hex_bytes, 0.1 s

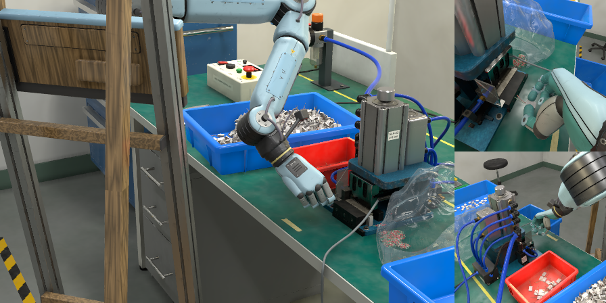R 217 770 1573, 42 87 25, 50 0 -87, 2, tips 17 34 106, 19 57 108, 6 44 68, -10 41 60, -22 41 54. Camera 820, 0 38 93, 100 1 0

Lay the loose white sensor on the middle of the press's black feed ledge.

83587683B8417FC785FE9800800800800800800800800800800800800800800800
